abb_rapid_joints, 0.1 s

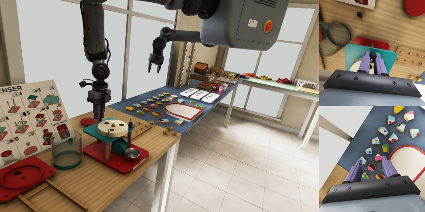R joints 65 -5 -65 46 -72 -54 -43, 626 27 280, 36 -10 -93, -25 -97 0, 57. L joints 34 91 -86 108 -40 -14 -48, 225 514 156, -1 1 -100, 51 -86 -1, 17. Torso joints 768. Base. Camera -614 739 550, 79 -51 -35, -50 -86 12
T_ROB_R: MoveAbsJ [65.0,-5.4,-65.4,45.8,-71.9,-54.3,-42.8], vmax, fine, tool0;
T_ROB_R: g_MoveTo 57.0;
T_ROB_L: MoveAbsJ [34.0,90.8,-85.6,108.4,-40.3,-14.4,-48.2], vmax, fine, tool0;
T_ROB_L: g_MoveTo 16.8;
Set_torso [767.9];
Set_base [0.0,0.0,0.0];

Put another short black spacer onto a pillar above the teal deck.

T_ROB_L: MoveAbsJ [33.8,90.5,-85.7,108.0,-39.9,-14.3,-48.3], vmax, fine, tool0;
T_ROB_L: g_MoveTo 7.7;
Set_base [0.1,0.3,0.0];
